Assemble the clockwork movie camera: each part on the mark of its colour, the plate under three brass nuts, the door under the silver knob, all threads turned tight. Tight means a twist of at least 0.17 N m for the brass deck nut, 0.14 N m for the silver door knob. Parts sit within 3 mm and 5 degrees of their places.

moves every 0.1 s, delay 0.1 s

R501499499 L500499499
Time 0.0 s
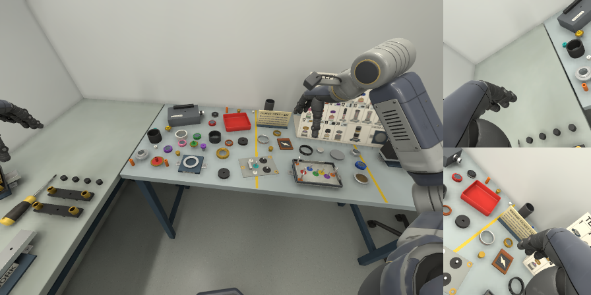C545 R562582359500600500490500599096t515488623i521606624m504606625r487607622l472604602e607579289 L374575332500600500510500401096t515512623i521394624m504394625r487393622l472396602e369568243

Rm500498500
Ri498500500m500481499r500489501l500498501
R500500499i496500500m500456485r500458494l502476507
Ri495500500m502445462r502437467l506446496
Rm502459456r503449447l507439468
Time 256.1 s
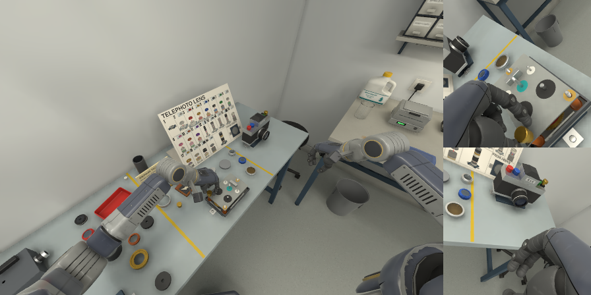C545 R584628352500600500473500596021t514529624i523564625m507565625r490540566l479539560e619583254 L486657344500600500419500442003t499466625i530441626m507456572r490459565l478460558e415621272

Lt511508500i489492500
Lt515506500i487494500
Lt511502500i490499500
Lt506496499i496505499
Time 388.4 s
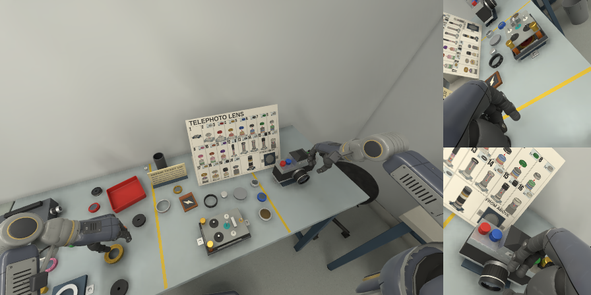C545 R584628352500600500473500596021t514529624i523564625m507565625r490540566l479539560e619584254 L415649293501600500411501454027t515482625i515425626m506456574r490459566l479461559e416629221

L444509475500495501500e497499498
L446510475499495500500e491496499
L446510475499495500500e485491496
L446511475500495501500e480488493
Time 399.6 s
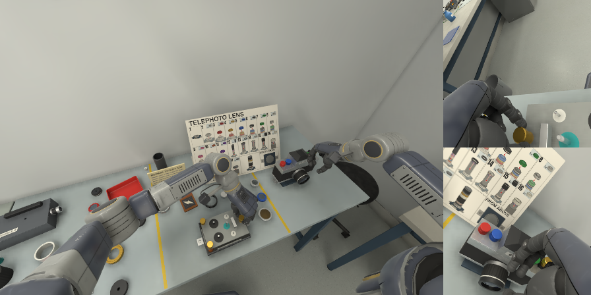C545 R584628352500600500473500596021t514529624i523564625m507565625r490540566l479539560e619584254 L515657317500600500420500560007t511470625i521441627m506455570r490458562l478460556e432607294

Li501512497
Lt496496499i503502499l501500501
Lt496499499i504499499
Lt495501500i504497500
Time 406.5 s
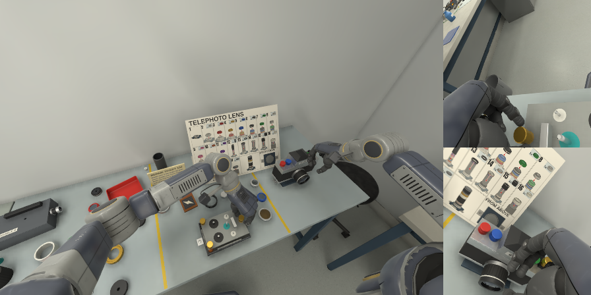C545 R584628352500600500473500596021t514529624i523564625m507565625r490540566l479539560e619584254 L515657317500600500420500560014t514474625i516435626m506455571r490458563l479460557e432607294

Lt500488498i501512498
Lt498490498i502511498
Lt497490498
Lt497490498i503510497
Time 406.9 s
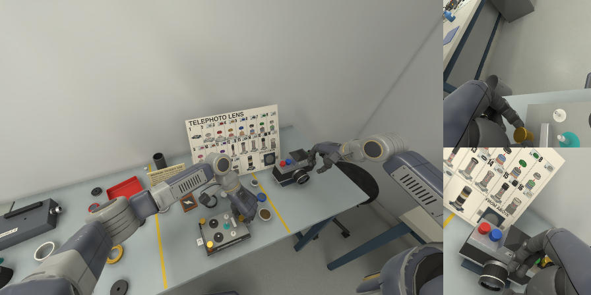C545 R584628352500600500473500596021t514529624i523564625m507565625r490540566l479539560e619584254 L515657317500600500420500560009t516471625i516440626m506455571r490458563l479460557e432607294

Lt496489498i503510497
Lt496489498i504511497
Lt496488498i504511497
Lt496487498i503512497
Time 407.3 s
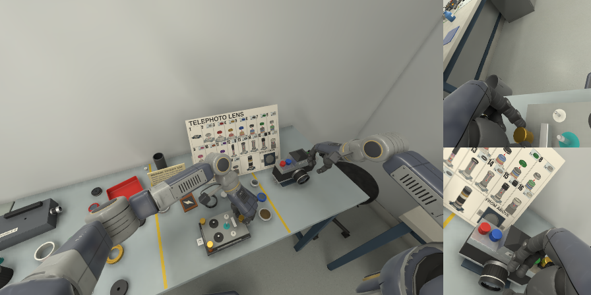C545 R584628352500600500473500596021t514529624i523564625m507565625r490540566l479539560e619584254 L515657317500600500420500560008t512470625i520441627m506455571r490458563l479460557e432607294

Lt497486498i502512497
Li500512497
Lt496497499i503501499
Lt495500499i504498499
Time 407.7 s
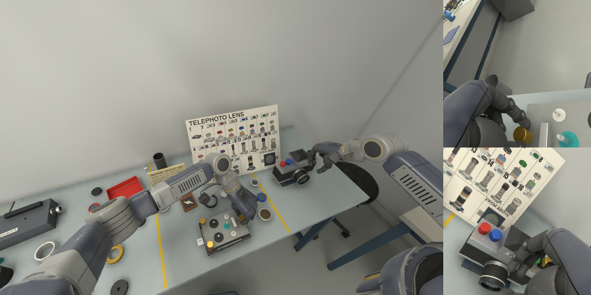C545 R584628352500600500473500596021t514529624i523564625m507565625r490540566l479539560e619584254 L515657317500600500420500560003t506467626i526444627m506455571r490458563l479460557e432607294

Lt495501500i504497500
Lt500504500i500495500
Lt507506500i493493500
Lt514507499i487493500
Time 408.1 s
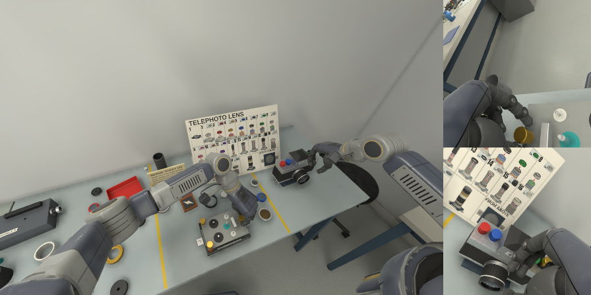C545 R584628352500600500473500596021t514529624i523564625m507565625r490540566l479539560e619584254 L515657317500600500420500560007t502469625i529441626m506455571r490458563l479460557e432607294

Lt514505499i488496500
Lt509500499i493501500
Lt504493499i498508499
Lt501488498i501512498
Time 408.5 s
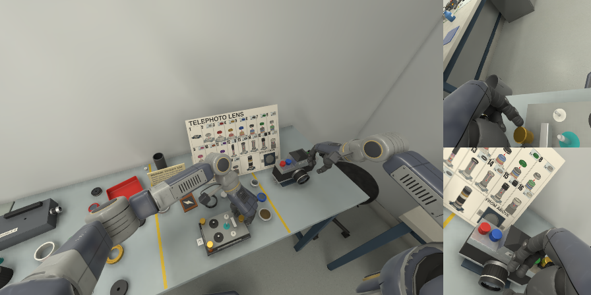C545 R584628352500600500473500596021t514529624i523564625m507565625r490540566l479539560e619584254 L515657317500600500420500560013t517474624i516436626m506455571r490458563l479460557e432607294

Lt498489499i502512498
hold
Lt497490498i502510497
Lt497490498i503510497
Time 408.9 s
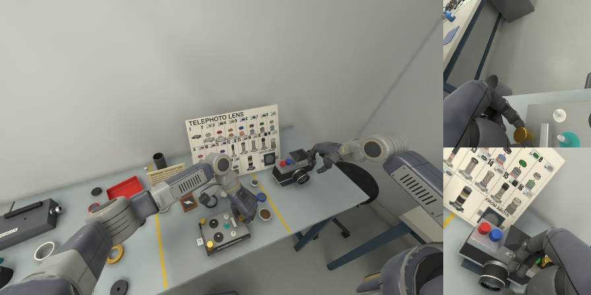C545 R584628352500600500473500596021t514529624i523564625m507565625r490540566l479539560e619584254 L515657317500600500420500560008t516470625i516440627m506455571r490458563l479460557e432607294

Lt496489497i504511496
Lt495488498i504511497
Lt495487498i503512497
Lt497487498i502512497
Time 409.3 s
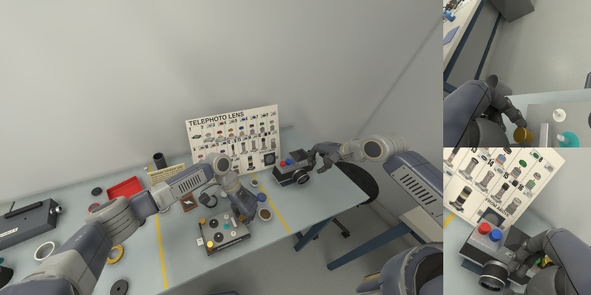C545 R584628352500600500473500596021t514529624i523564625m507565625r490540566l479539560e619584254 L515657317500600500420500560007t511470625i522441626m506455571r490458563l479460557e432607294

Lt499486498i501512497
Lt496496499i503502499
L500500499t495499500i504499500
Lt495501500i504497500
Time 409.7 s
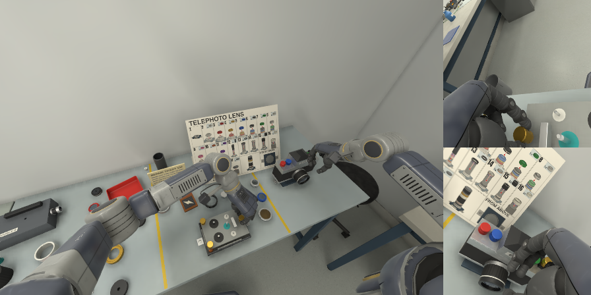C545 R584628352500600500473500596021t514529624i523564625m507565625r490540566l479539560e619584254 L515657317500600500420500560003t504467625i527444626m506455571r490458563l479460557e433607294

Lt498502500i501496500
Lt504505500i495494500
Lt511507500i489493500
Lt515506499i487495500
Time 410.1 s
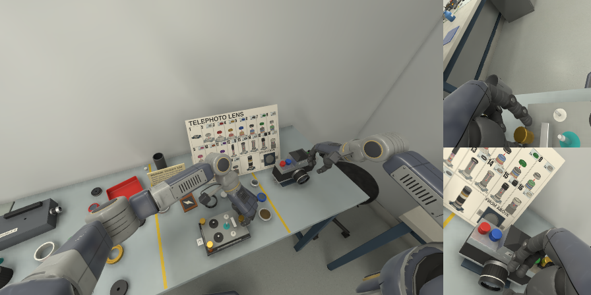C545 R584628352500600500473500596021t514529624i523564625m507565625r490540566l479539560e619584254 L515657317500600500420500560009t504470625i526439626m506455571r490458563l479460557e432607294

Lt511502499i491499500
Lt506496499i497505499
Lt502490498i501511498
Lt500488498i501512498
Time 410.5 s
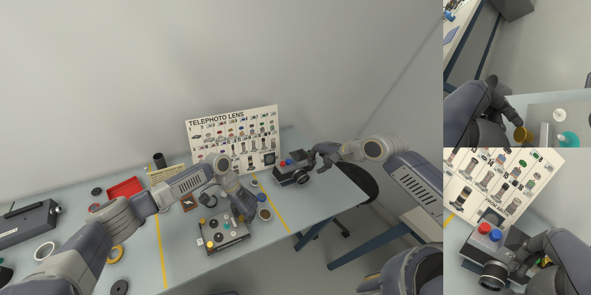C545 R584628352500600500473500596021t514529624i523564625m507565625r490540566l479539560e619584254 L515657317500600500420500560011t517472625i516438626m506455571r490458563l479460557e432607294

Lt498490498
Lt497491498i501510497
Lt497490498i503510497
Lt496489498i504511497
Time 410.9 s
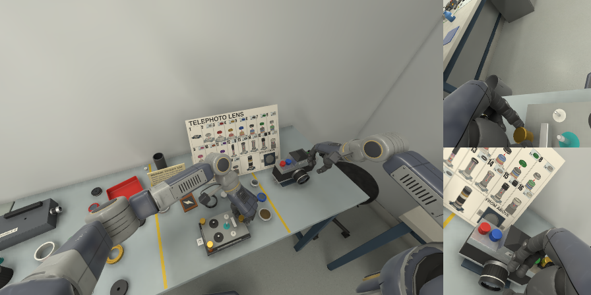C545 R584628352500600500473500596021t514529624i523564625m507565625r490540566l479539560e619584254 L515657317500600500420500560008t516470625i515440627m506455571r490458563l479460557e432607294

Lt496488498i505511497
Lt495487498i504512497
Li503512497
Lt498487498i502512497
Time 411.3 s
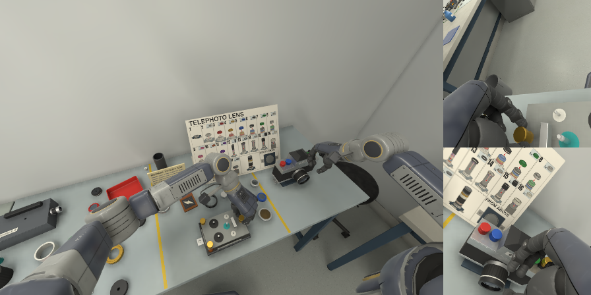C545 R584628352500600500473500596021t514529624i523564625m507565625r490540566l479539560e619584254 L515657317500600500420500560007t511469625i522441627m506455571r490458563l479460557e432607294

Lt500487498i500512497
Lt495498499i503501499
Lt494500500i504498500
Lt496502500i503496500
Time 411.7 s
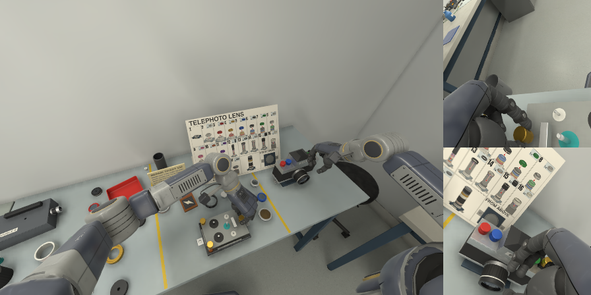C545 R584628352500600500473500596021t514529624i523564625m507565625r490540566l479539560e619584254 L515657317500600500420500560003t504467625i527445626m506455571r490458563l479460557e433607294

Lt502505500i499494500
Lt509507500i491493500
Lt514507500i487494500
Lt513503499i489497500
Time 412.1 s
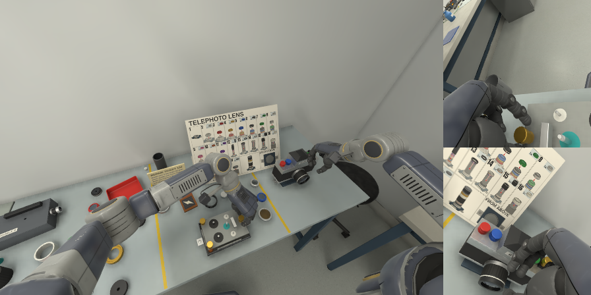C545 R584628352500600500473500596021t514529624i523564625m507565625r490540566l479539560e619584254 L515657317500600500420500560011t507472625i524437626m506455571r490458563l479460557e432607294

Lt508498499i494502499
Lt503492498i499508498
Lt500488498i501512498
Lt498490498i502511498
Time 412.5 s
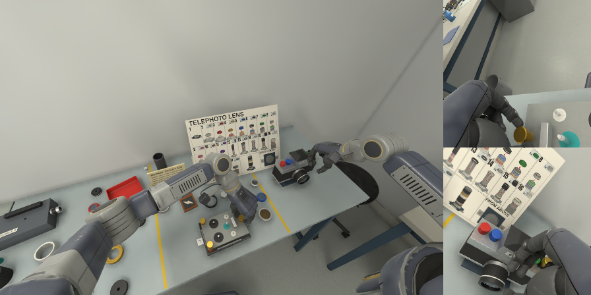C545 R584628352500600500473500596021t514529624i523564625m507565625r490540566l479539560e619584254 L515657317500600500420500560009t517471624i516439626m506455571r490458563l479460557e432607294

hold
Lt497490498i502510497
Lt496490498i503511497
Lt495489498i504511497
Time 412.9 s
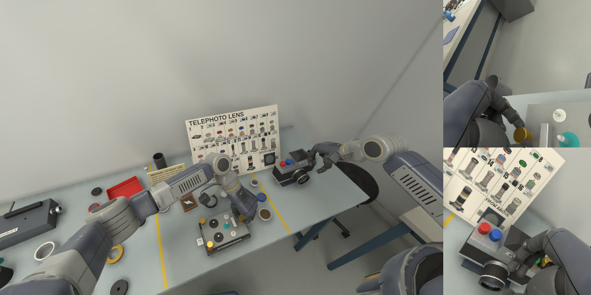C545 R584628352500600500473500596021t514529624i523564625m507565625r490540566l479539560e619584254 L515657317500600500420500560008t516470625i516440626m506455571r490458563l479460557e432607294

Lt495488498i504512497
Lt496487498i503512497
Lt497486498i502512497
Li501512497
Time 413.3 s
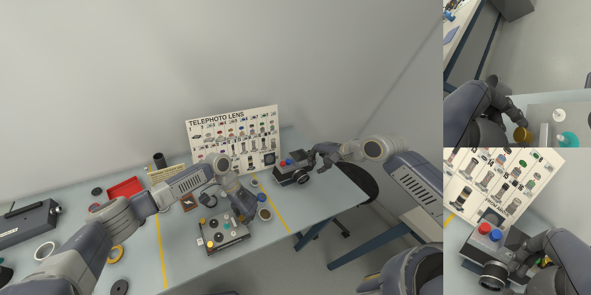C545 R584628352500600500473500596021t514529624i523564625m507565625r490540566l479539560e619584254 L515657317500600500420500560006t509469625i523442627m506455571r490458563l479460557e432607294

Lt496496499i503502499
Lt495500500i504499500
Lt495501500i504497500
Lt499503500i500496500
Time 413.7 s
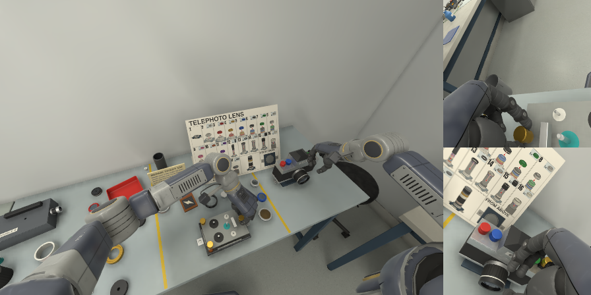C545 R584628352500600500473500596021t514529624i523564625m507565625r490540566l479539560e619584254 L515657317500600500420500560003t503467625i528444626m506455571r490458563l479460557e432607294

Lt506506500i494493500
Lt513507500i488493500
Lt514506500i487495500
Lt510501499i492500499
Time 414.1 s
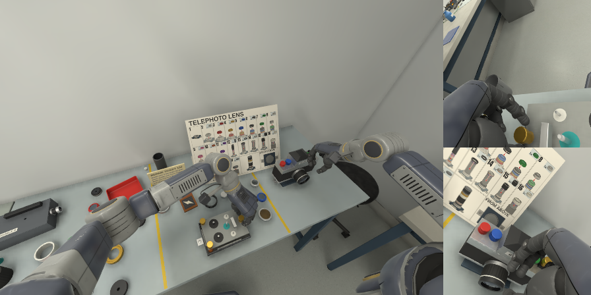C545 R584628352500600500473500596021t514529624i523564625m507565625r490540566l479539560e619584254 L515657317500600500420500560013t510473625i521436626m506455571r490458563l479460557e432607294

Lt504494499i497506499
Lt501489498i501511498
Lt500488498i501512498
Lt498490498i502511498
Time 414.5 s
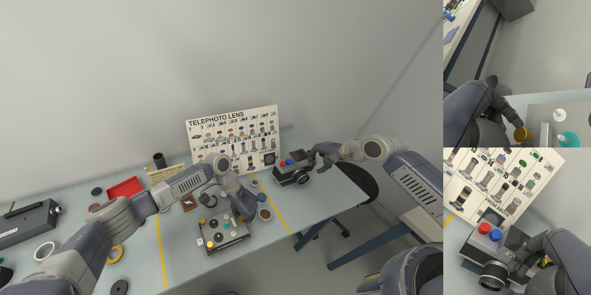C545 R584628352500600500473500596021t514529624i523564625m507565625r490540566l479539560e619584254 L515657317500600500420500560009t517471625i515439626m506455571r490458563l479460557e432607294

Lt497491498
Lt496490498i503511497
Lt496489498i504511497
Lt496488498i505511497
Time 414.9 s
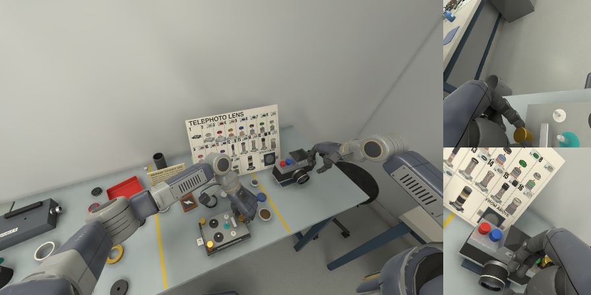C545 R584628352500600500473500596021t514529624i523564625m507565625r490540566l479539560e619584254 L515657317500600500420500560008t514470625i518440627m506455571r490458563l479460557e432607294

Lt496487498i504512497
Lt497487498i503512497
Lt498487498i501512497
Lt500487498
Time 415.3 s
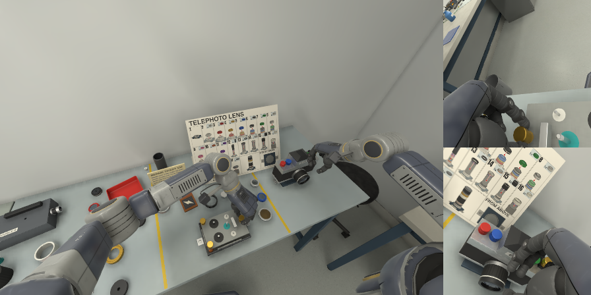C545 R584628352500600500473500596021t514529624i523564625m507565625r490540566l479539560e619584254 L515657317500600500420500560004t507468626i526444627m506455571r490458563l479460557e433607294

Lt495498499i503500499
Lt494501499i504497499
Lt496502500i502496500
Lt503505500i497494500
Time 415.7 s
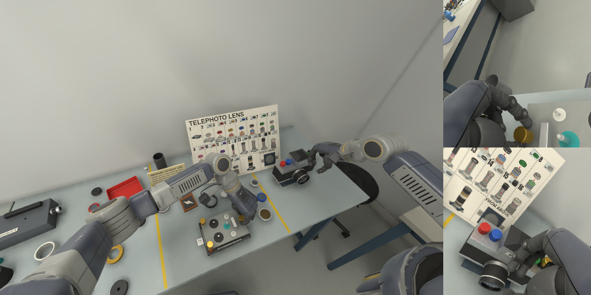C545 R584628352500600500473500596021t514529624i523564625m507565625r490540566l479539560e619584254 L515657317500600500420500560004t501468625i529443626m506455571r490458563l479460557e432607294

Lt510507500i490493500
Lt515506500i487494500
Lt512503499i490498500
L499500499t507497499i496504500
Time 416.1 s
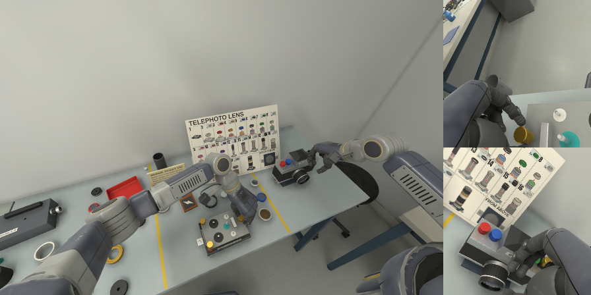C545 R584628352500600500473500596021t514529624i523564625m507565625r490540566l479539560e619584254 L515657317500600500420500560014t513474625i518436626m506455571r490458563l479460557e432607294

Lt502491499i500510499
Lt500488498i501512498
Lt498490498i501511497
Lt497491498
Lt497490498i503510497
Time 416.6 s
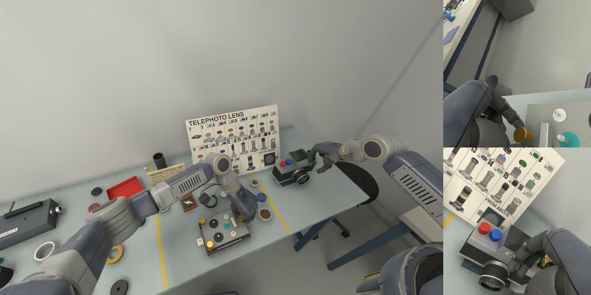C545 R584628352500600500473500596021t514529624i523564625m507565625r490540566l479539560e619584254 L515657317500600500420500560009t516471625i515440626m506455571r490458563l479460557e432607294

Lt496489498i504511497
Lt496489498i505511497
Lt495488498i504512497
Lt496487498i503512497
